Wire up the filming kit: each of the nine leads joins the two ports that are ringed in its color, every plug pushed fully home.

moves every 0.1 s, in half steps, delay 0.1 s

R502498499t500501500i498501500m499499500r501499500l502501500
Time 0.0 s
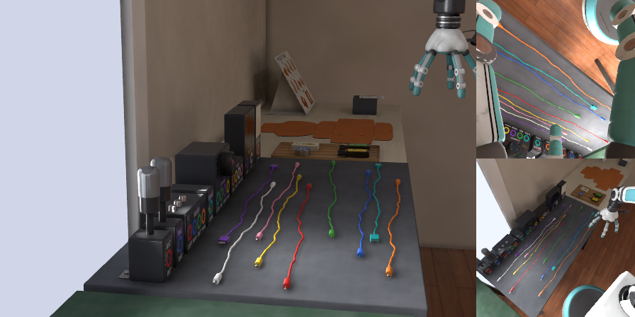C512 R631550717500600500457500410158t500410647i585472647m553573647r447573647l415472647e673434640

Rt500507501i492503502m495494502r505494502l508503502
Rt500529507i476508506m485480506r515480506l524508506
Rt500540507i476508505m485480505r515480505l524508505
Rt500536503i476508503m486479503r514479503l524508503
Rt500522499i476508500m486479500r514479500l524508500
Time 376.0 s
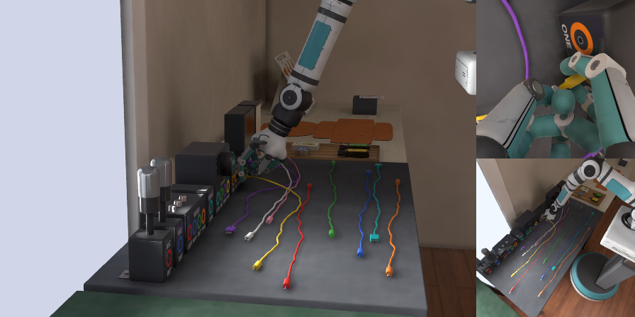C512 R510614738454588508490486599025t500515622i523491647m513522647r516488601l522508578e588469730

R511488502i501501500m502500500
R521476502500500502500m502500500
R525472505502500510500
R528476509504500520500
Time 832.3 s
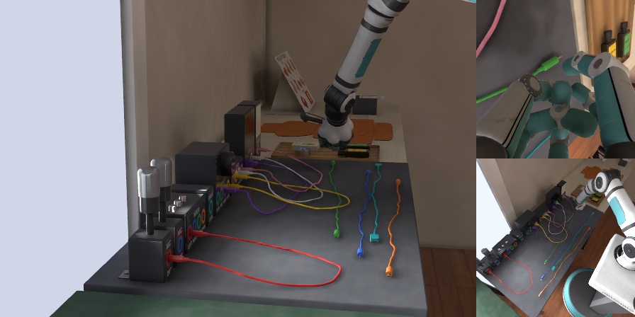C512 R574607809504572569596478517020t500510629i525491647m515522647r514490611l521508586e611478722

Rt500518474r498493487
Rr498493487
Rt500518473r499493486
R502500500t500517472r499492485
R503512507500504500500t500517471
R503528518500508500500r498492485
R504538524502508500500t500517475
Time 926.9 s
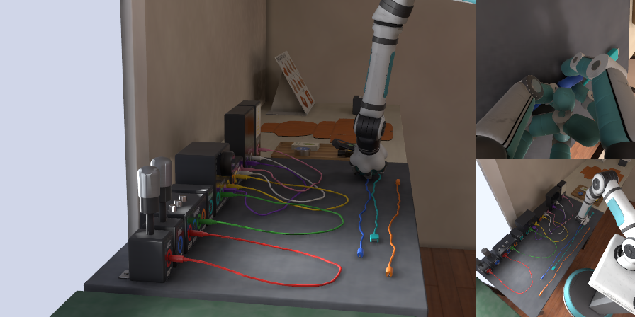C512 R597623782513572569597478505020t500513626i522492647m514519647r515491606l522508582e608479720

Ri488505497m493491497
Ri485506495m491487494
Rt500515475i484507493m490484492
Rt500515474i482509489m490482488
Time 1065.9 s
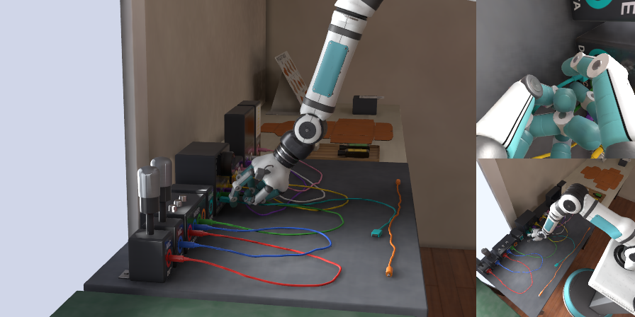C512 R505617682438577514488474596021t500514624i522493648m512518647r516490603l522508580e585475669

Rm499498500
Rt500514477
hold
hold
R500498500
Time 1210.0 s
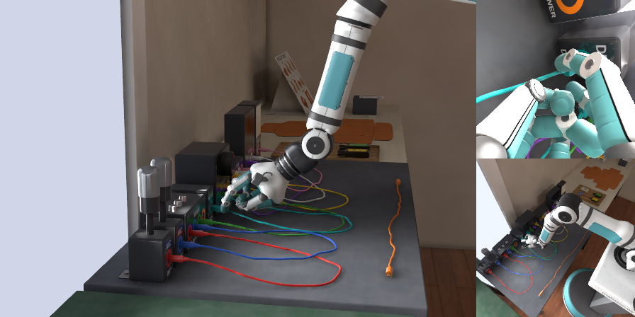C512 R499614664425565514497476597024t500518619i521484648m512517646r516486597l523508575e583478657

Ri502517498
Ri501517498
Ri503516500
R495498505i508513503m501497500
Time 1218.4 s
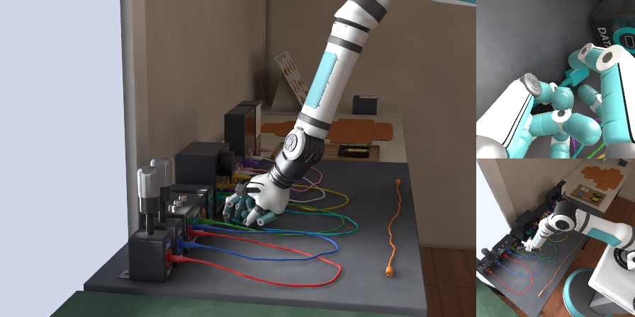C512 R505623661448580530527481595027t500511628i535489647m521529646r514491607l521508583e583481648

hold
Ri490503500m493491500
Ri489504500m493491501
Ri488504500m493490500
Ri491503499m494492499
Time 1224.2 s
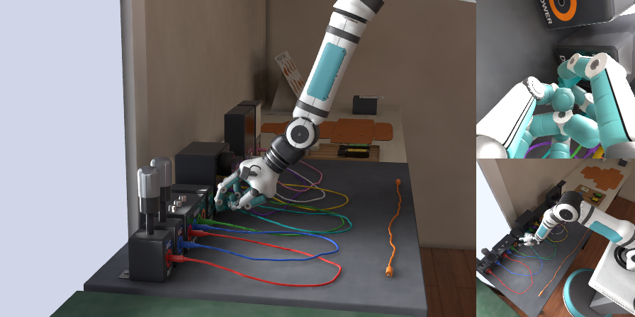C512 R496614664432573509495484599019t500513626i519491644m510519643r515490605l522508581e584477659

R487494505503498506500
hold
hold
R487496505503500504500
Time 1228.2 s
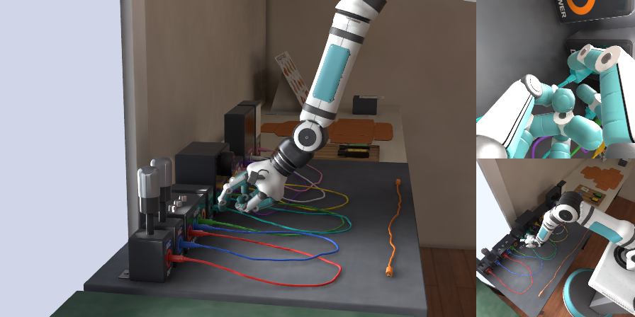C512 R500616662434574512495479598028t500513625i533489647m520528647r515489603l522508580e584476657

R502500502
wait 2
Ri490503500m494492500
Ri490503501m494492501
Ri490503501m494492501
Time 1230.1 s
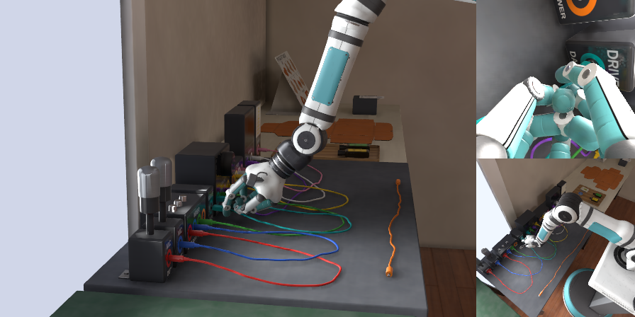C512 R499616663432572513495478598015t500515624i513495646m507511646r515489603l522508579e584478657

Rt500513477i502501501m504501501
Rt500513476i505502502m507503502
Ri508504503m511504504
Ri510504504m513505505
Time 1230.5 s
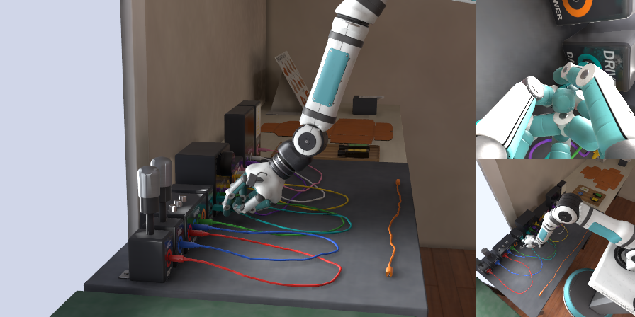C512 R498616663431571513496478597014t500514624i511495646m506510645r516489602l522508579e583478657

Ri512505504m515506505
R494494503
R489490504501500504500
R485488505
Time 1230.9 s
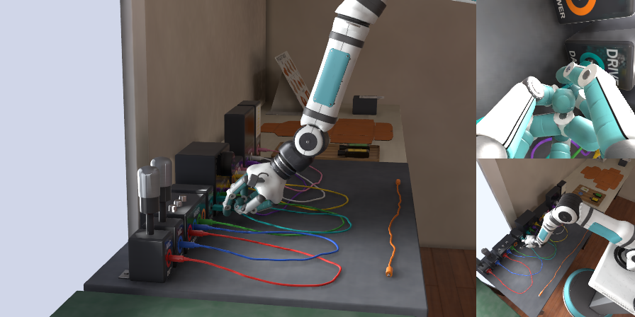C512 R499616663431571513496478597016t500515624i513496647m508512646r516489602l522508579e583478656

R481488506501500506500i500499500m500499501
R477486506501500508500i501499500
R477488506500500508500i504499502m503500503
R481490506499500506500i512502505m510503506
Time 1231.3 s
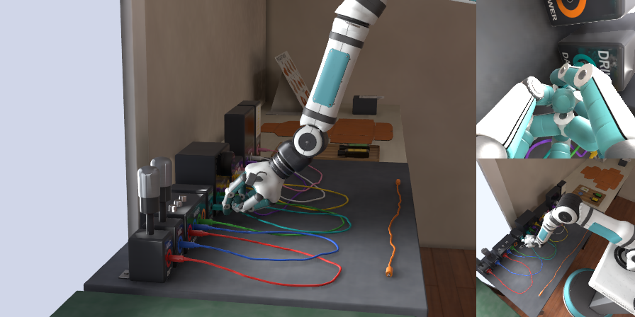C512 R497615664429569514496477597012t500514623i507493643m502509644r516489602l522508579e583478657

R481490506501500506500i519505507m518506507
R476490504i526509508m525510508
hold
hold
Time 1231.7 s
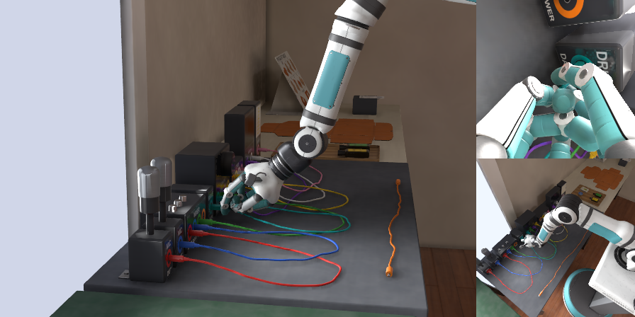C512 R497615664428568514497477597013t500515624i509494645m504509645r516489602l522508579e583479657

Ri507503503m507504502
Ri509504504m510506503
Ri513505505m514507504
Ri518507507m521509507
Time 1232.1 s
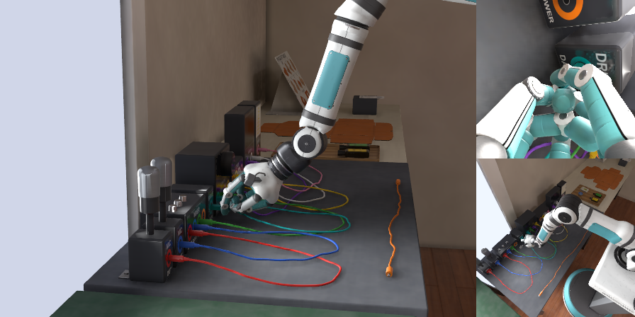C512 R496615664428568513496477597013t500515623i507494644m502510643r516489602l522508579e583479657

R487490505i523509507m526510508
R491492504500502502500i526509508m527509508
R494494503500502500500
R496494503498500500500
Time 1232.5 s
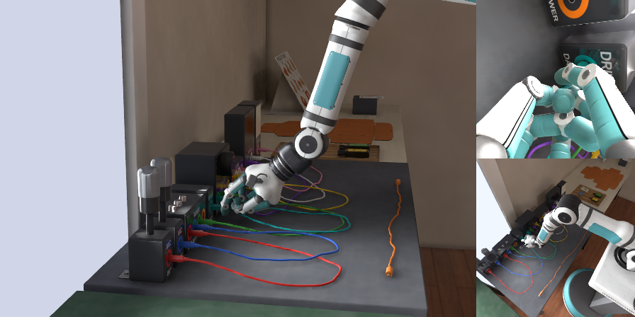C512 R498616663428569514497477597017t500515623i514497647m509512646r516489602l522508579e583479656

R496492503498500498500
R498492502500500498500
R500492502
hold
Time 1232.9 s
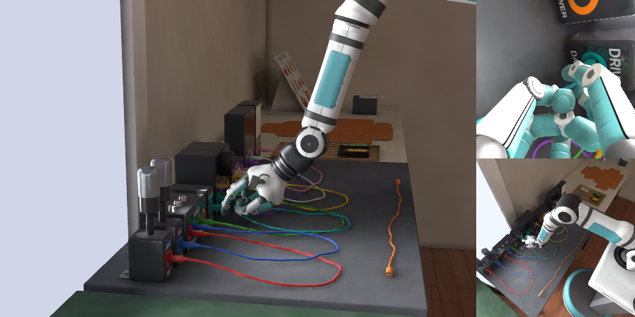C512 R499617663430570513496478597021t500515623i520499649m516514649r516489602l522508579e583479657

R493490503500502502500
hold
hold
hold
Ri512496501m507510500
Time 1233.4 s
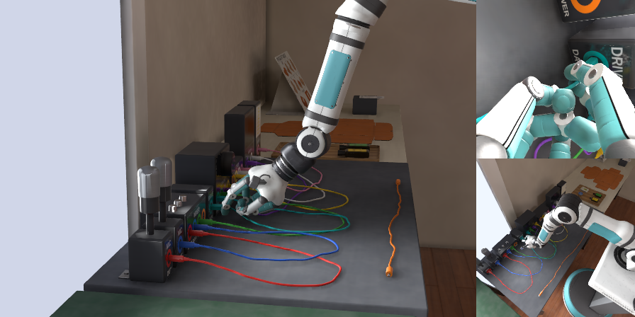C512 R500617663431571513496478597022t500515623i522500650m518515649r516488601l522508579e583478656

Rt500513478i510497500m506508499
R493490503i510497499m506508499
Rt500513477i513496501m510510501
Ri519495504m515514504
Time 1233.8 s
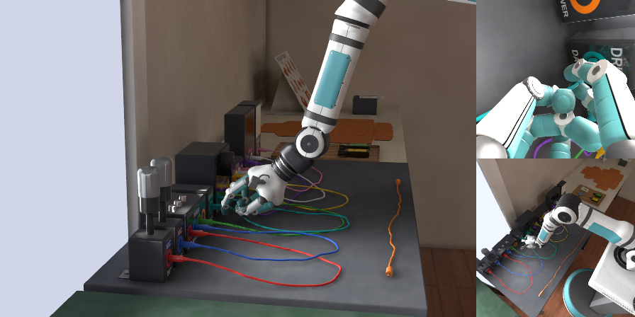C512 R500617663431571513496478597023t500515623i523499646m517517645r516489602l522508579e583479656

Ri523495506m517515506
Ri506501504m502499503
Rt500513478i506504504
Ri508506504
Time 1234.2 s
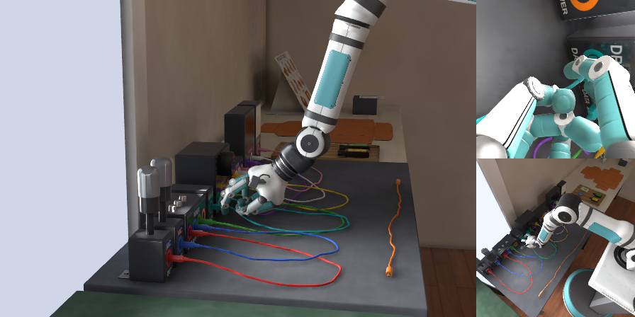C512 R500617663431571514497478597035t500515623i523496647m530529651r516488601l522508579e583478656

Ri515507504m494494499
Rt500513477i524507505m493491497
Ri528508504m492488496
R496490503i529509504m493486494
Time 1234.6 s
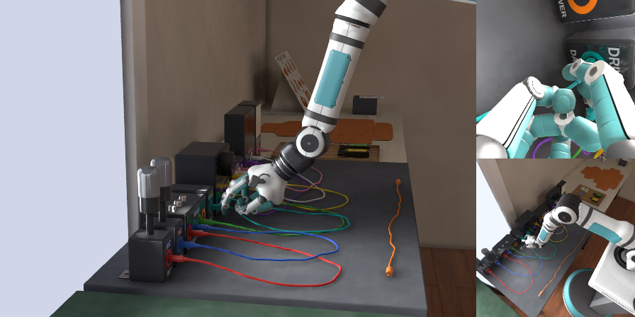C512 R500617663430570513496478597029t500515624i522498648m522523650r516489601l522508579e583478656

R500480500m496486494
R504468501498500502500t500513478i528509502m502496498
R509454506498500502500i525509502m505506503
R513442514498500502500i523510501m505509504
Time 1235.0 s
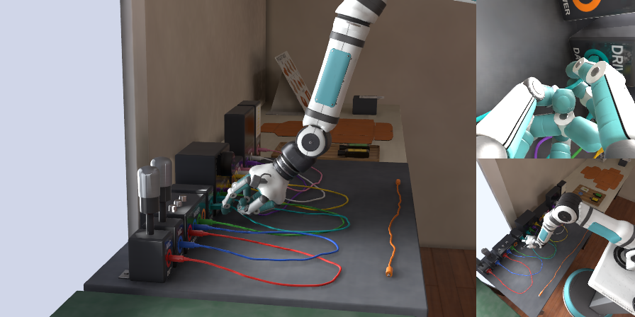C512 R501615663432572513495478597021t500515623i527499650m517512646r516488601l523508579e585474657

R512456522500500498500i521508500m506510504
R514478522499500494500t500513477i497490499m501508501
R507488513i491484500m498505499
Ri489485499m497503498
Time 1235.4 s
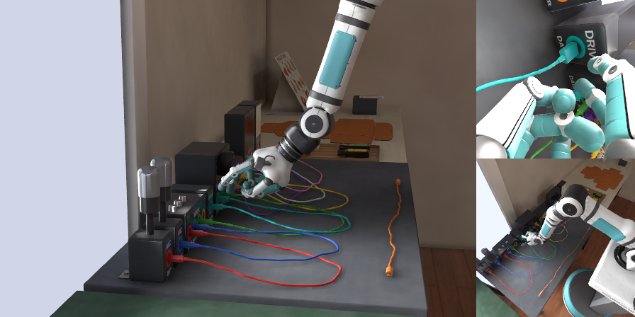C512 R503607666432573513495479598028t500515623i546506651m522522650r516489601l523508578e587468659

R504498501i491492497m498502498
Ri493497497
Ri496499497
hold
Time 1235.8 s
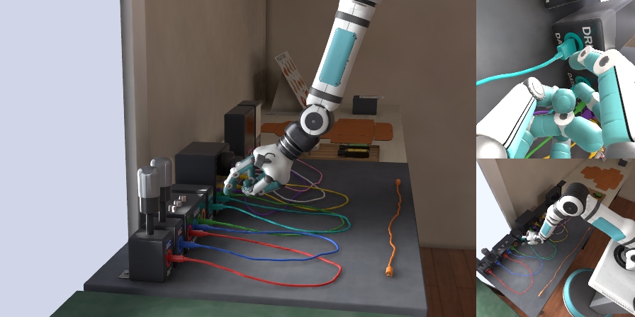C512 R504607667433573512495479598029t500515624i532491648m519525647r516489601l523508578e587467659

Rt500484518i493501499m496496500r493499511
Rt500477516r492500512
Rt500476514r493500512
Rt500477509r496501509
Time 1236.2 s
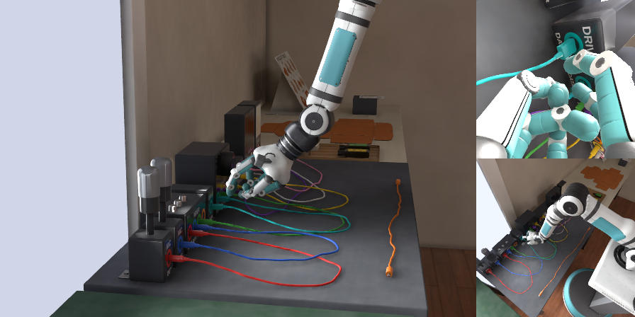C512 R504607667433573513495479598015t500495640i526491647m516522647r509489615l521508589e587467659

Rt500484505r499501508
Rt500492500r499502507
Rt500497498r499502507
Rt500499498r498502507
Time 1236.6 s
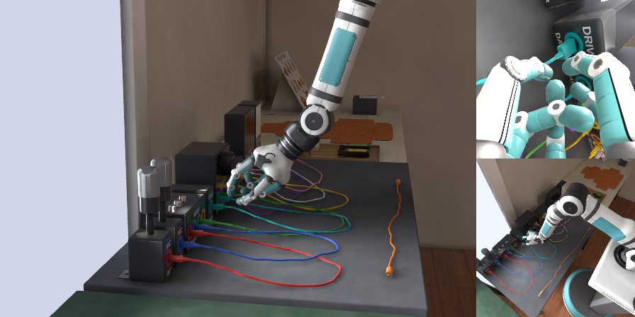C512 R504607667433573513495479598022t500481644i525492647m515521647r507490623l520507593e587467659

Rt500494504r498503507
Rt500495504
hold
hold
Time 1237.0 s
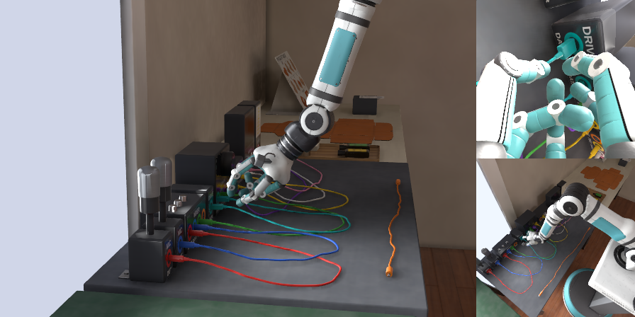C512 R504607667433573512495479598023t500476646i525492647m515521647r505493631l520507593e587467659

hold
R516498509500506500500
R532496520500512500500
R551496535500520500500
R568496548500528500500
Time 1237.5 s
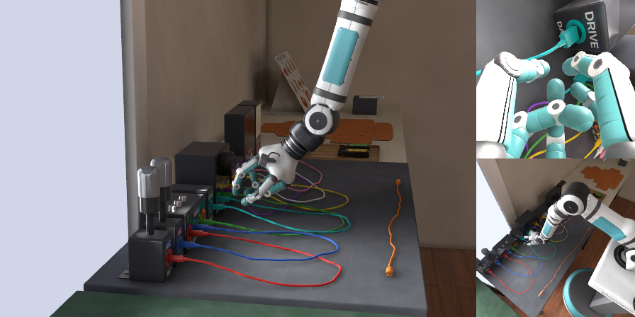C512 R508606670434573517501479598023t500476646i525492647m515521647r505493631l520507593e588466659

R580496556500534500500
R587494561500536500500
R589494563500536502500
R589496563502538502500
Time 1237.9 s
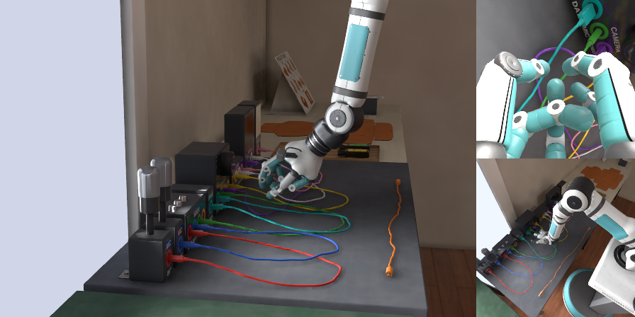C512 R528606684441573534528479594023t500476646i525492647m515521647r505493631l520507593e590461662

R587496563502538500500
R585498563500536500500
R586498565500538500500
R587498563502538500500
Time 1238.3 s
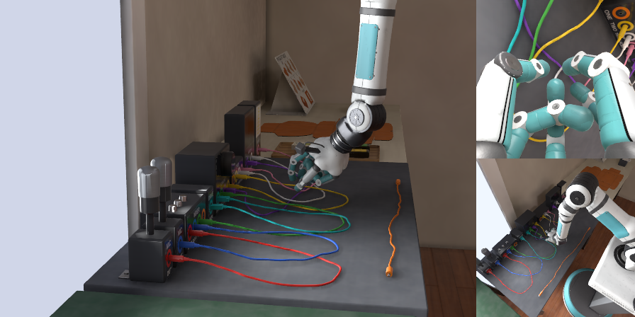C512 R547605698452573549553479582023t500476646i525492647m515521647r505493631l520507593e592459666

R587498563502538500500
R586500565500536500500
R584500566500536500500
R586502565502538500500
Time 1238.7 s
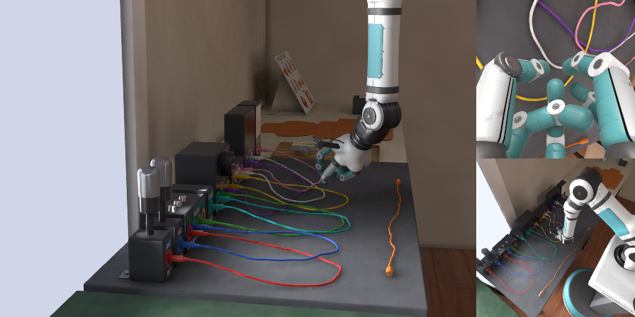C512 R563605710465573559571479567023t500476646i525492647m515521647r505493631l520507593e593458671

R586502565502538500500
R584502566500536500500
R584502566500536500500
R586504567502538500500
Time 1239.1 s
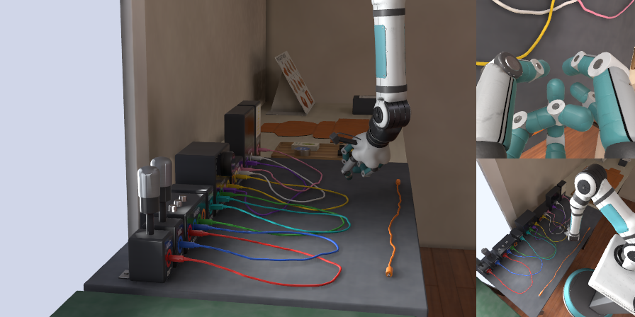C512 R582606725482573567587479545023t500476646i525492647m515521647r505493631l520507593e595459681

R584504568502538500500
R582504566500536500500
R577504563500534500500
R570502556502530498500
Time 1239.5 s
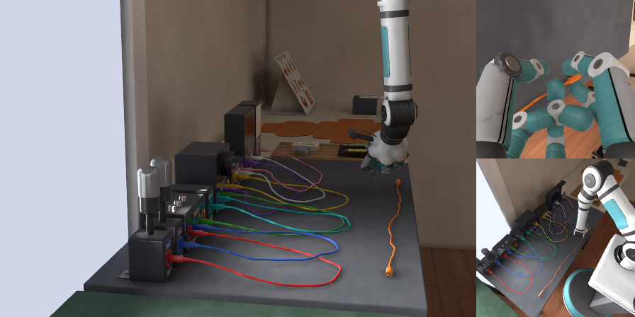C512 R600607739501572569596479520023t500476646i525492647m515521647r505493631l520507593e599460694

R555502543502522498500
R538500527500516500500
R519500515
hold
